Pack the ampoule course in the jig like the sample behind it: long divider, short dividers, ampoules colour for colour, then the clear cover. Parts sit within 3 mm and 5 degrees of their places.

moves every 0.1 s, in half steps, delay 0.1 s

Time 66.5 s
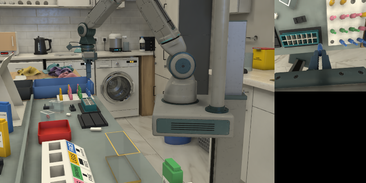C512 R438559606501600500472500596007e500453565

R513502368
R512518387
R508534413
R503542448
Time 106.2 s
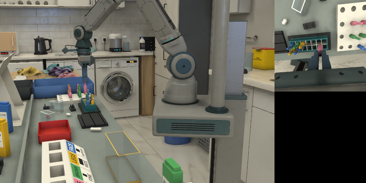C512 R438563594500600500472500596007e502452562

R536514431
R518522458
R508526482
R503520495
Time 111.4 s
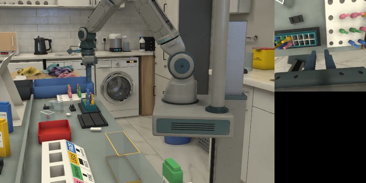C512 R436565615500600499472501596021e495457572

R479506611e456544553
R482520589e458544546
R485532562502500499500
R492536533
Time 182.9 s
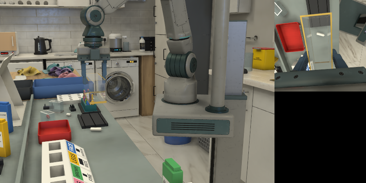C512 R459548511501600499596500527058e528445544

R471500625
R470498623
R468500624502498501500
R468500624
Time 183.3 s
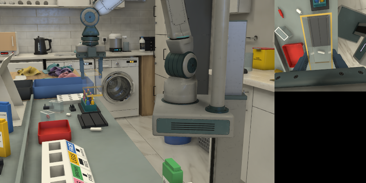C512 R453548537501600499596500527058e527444551

R468500624e476506504
R468498624
R470500623
R471500621502500499500
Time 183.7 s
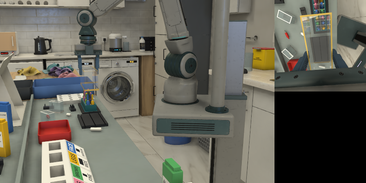C512 R445548566500600499596500528058e521445554

R474500606
R478506584502498499500
R487526553
R492548527
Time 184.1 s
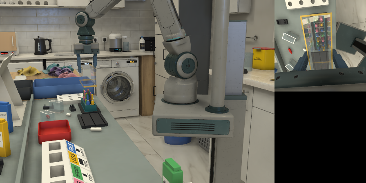C512 R440550584500600499596500529058e511448555

R496570509500500500500
R501580502
R502568499
R500546500
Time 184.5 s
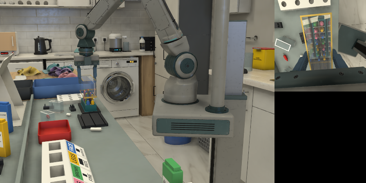C512 R440564586501600499596500528058e504451554

R499524498
R500512500
hold
hold
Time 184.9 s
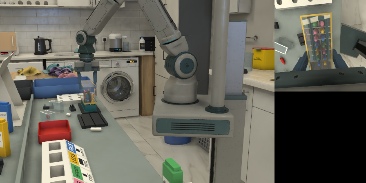C512 R440569586500600499596500528058e500454554

R500500500
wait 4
R500502500
R502504499
R502506499
R502506499
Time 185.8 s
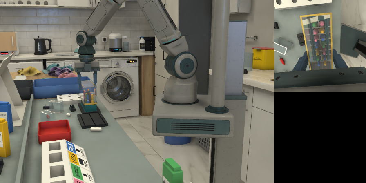C512 R440569586500600499596500528058e500454554

hold
R500504500
R500504500
R500506500
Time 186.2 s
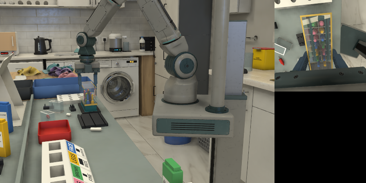C512 R440571585500600499596500528058e499454554

R500508500
R500510500
R500510500
R500510500
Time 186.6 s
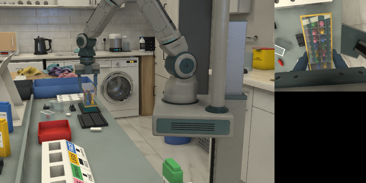C512 R440572586500600499596500528058e498455554

R500512500
R501512502
R501510502
R500510500
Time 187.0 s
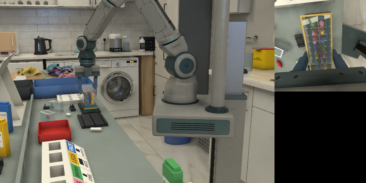C512 R440575586500600499596500528058e496456554

R500510500
R500508500
R500506500
hold
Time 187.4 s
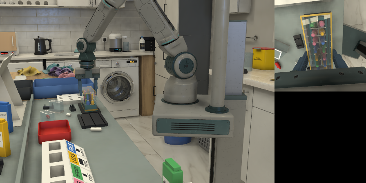C512 R440577586500600499596500528058e495456554

hold
R500502500500498500520
hold
R500500500502500499500
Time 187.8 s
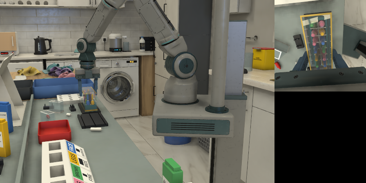C512 R440577586500600499596500529078e495457555

R500500500
R500496500
R500478500
R500452500
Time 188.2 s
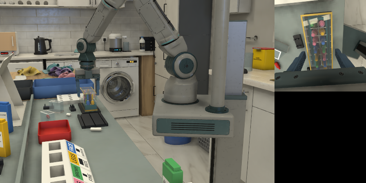C512 R440577586501600499596500529078e496456554

R500418500
R502394501
R511388503
R525400508
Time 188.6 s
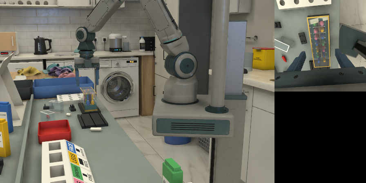C512 R440561585500600499596500529078e505451555

R543438514
R554478517
R543510514
R522526507
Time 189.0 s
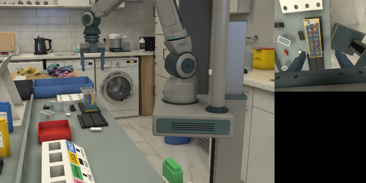C512 R449548588500600499596500529078e520445559

R506522500
hold
hold
hold
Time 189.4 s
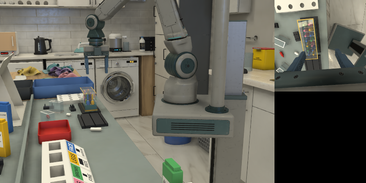C512 R451551589500600499596500529078e519445559

hold
hold
hold
hold
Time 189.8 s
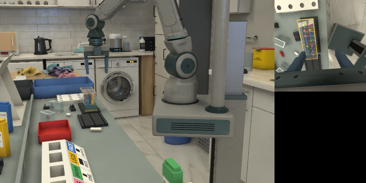C512 R451551589500600499596500529078e519445559

hold
hold
hold
hold
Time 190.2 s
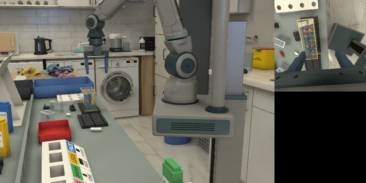C512 R451551589500600499596500529078e519445559

done
